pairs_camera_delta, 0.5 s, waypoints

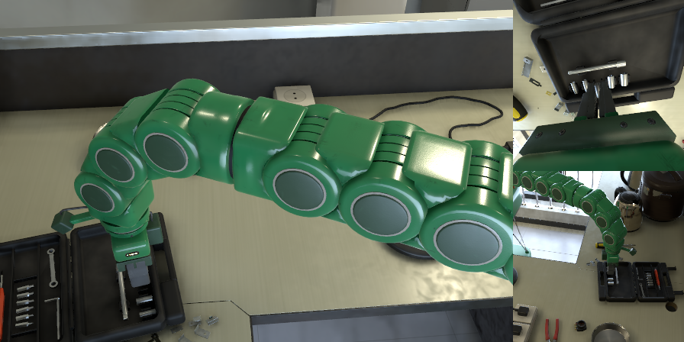R -186 162 871, 0 73 68, -28 -65 70, 10. Camera 759, 0 -74 -68

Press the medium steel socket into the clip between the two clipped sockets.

position x=+1 y=+11 z=+11 rotation rx=+0.0 ry=-0.1 rz=+0.1 grip=-3
